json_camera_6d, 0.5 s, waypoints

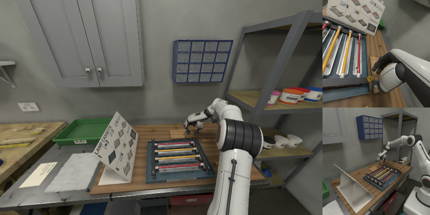R 245 198 848, 0 89 46, -90 -20 38, 31, tips 17 42 176, 34 94 178, 9 94 178, -14 57 94, -30 56 84. Base. Head -5 28. Camera 681, 0 -89 -46
{"arm": {"position": [0.245, 0.198, 0.848], "rotation": [-0.435, 0.417, -0.798, -0.900, -0.204, 0.384], "gripper": 0.031, "thumb": [0.017, 0.042, 0.176], "index": [0.034, 0.094, 0.178], "middle": [0.009, 0.094, 0.178], "ring": [-0.014, 0.057, 0.094], "little": [-0.030, 0.056, 0.084]}, "base": [0.000, 0.000, 0.000], "head": [-0.082, 0.482]}

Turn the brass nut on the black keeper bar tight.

{"arm": {"position": [0.215, 0.206, 0.834], "rotation": [-0.436, 0.416, -0.798, -0.900, -0.202, 0.386], "gripper": 0.036, "thumb": [0.021, 0.036, 0.178], "index": [0.034, 0.094, 0.178], "middle": [0.009, 0.094, 0.178], "ring": [-0.014, 0.057, 0.094], "little": [-0.030, 0.056, 0.084]}, "base": [0.000, 0.000, 0.000], "head": [-0.082, 0.482]}
